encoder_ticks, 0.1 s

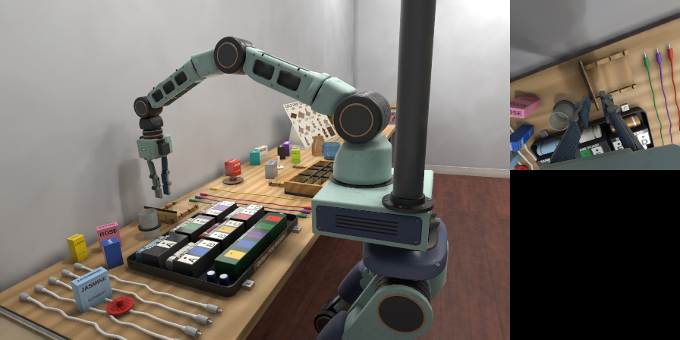R joints 4 59 5 57 -6 64 7, 685 -15 870, 0 -1 -100, -9 -100 1, 24. Torso joints 344. Base. Camera -122 798 1235, 46 -84 -28, -88 -46 -7
2090,2722,2110,2697,1980,2778,2127,24,344,0,0,2048

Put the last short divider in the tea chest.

2082,2751,2121,2665,1970,2775,2088,24,344,0,0,2048
